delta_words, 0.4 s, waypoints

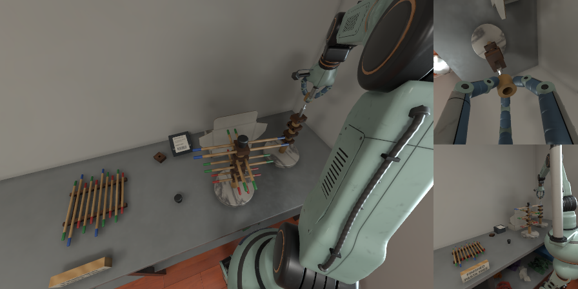R 376 370 562, 14 96 26, 47 -30 83, 28, tips 0 -21 146, 19 11 146, -20 11 146. Base. Head -22 50. Camera 766, 0 77 64, 100 0 0

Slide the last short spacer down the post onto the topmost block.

R left 1 down 11 tipaway 1 close 15t500506498i491494495m511495495 B500500500
